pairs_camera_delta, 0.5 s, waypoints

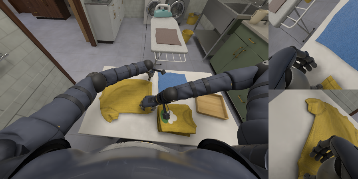R 94 134 607, 11 54 83, -98 -9 18, 38, tips 15 21 124, 21 73 125, 4 73 125, -13 74 121, -28 76 110. L 138 -100 756, 0 59 81, -43 73 -53, 38, tips 15 -20 124, 21 -74 125, 4 -73 125, -13 -74 122, -28 -76 109. Base. Head 0 57. Camera 630, 0 -54 -84

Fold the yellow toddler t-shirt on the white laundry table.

R: position x=-22 y=-15 z=-30 rotation rx=+0.6 ry=+0.9 rz=+5.7 grip=+2 thumb thumb_x=+0 thumb_y=-1 thumb_z=+0 index index_x=+0 index_y=+0 index_z=+0 middle middle_x=+0 middle_y=+0 middle_z=+0 ring ring_x=+0 ring_y=+1 ring_z=+0 little little_x=+0 little_y=+0 little_z=+0 | L: position x=-23 y=-23 z=-25 rotation rx=+0.1 ry=-0.6 rz=-0.9 grip=+2 thumb thumb_x=+0 thumb_y=+0 thumb_z=+0 middle middle_x=+0 middle_y=-1 middle_z=+0 ring ring_x=+0 ring_y=-1 ring_z=+0 little little_x=+0 little_y=-1 little_z=+0 | base forward=+0 left=+0 turn_left=+0.0 | head pan=-0.1 tilt=+0.0
